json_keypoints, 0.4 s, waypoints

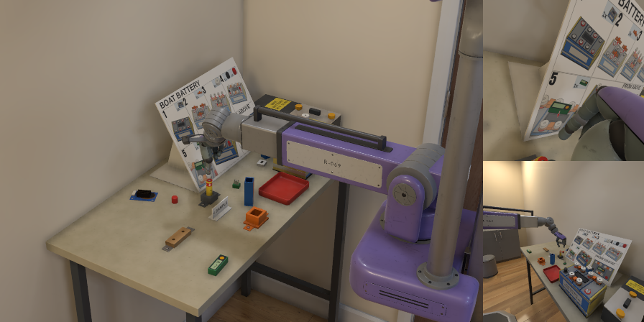R 697 -168 114, 0 -1 -100, 61 -79 0, 12, tips 15 26 122, 15 69 123, 6 37 87, -9 31 78, -18 32 70. Base. Camera -220 1504 1245, 37 -78 -50, -90 -44 0
{"arm": {"points": [697.3, -167.3, 234.1, 687.2, -155.7, 114.0, 706.5, -180.8, 114.1], "thumb": [15.2, 26.5, 121.6], "index": [14.8, 69.4, 122.7], "middle": [6.1, 36.8, 87.0], "ring": [-8.7, 31.4, 78.5], "little": [-18.3, 31.9, 70.3]}, "base": [0.0, 0.0, 0.000]}

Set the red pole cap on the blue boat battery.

{"arm": {"points": [755.7, -103.6, 191.1, 744.6, -92.6, 71.1, 766.6, -115.0, 71.1], "thumb": [15.4, 26.7, 121.6], "index": [14.9, 68.7, 122.6], "middle": [5.8, 36.1, 86.2], "ring": [-8.8, 31.3, 78.1], "little": [-18.0, 32.1, 71.1]}}
